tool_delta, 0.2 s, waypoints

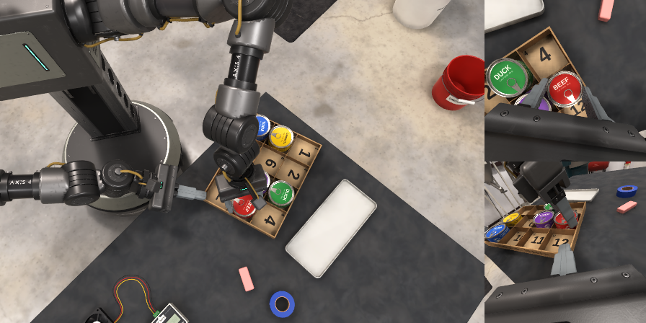R -105 890 225, 91 40 -9, -9 0 -100, 0. L 5 887 204, 8 96 -28, -96 0 -28, 65. Camera 926, 0 94 33, 100 0 0

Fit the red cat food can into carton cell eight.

R499501500500499500500 L500500500500500500515
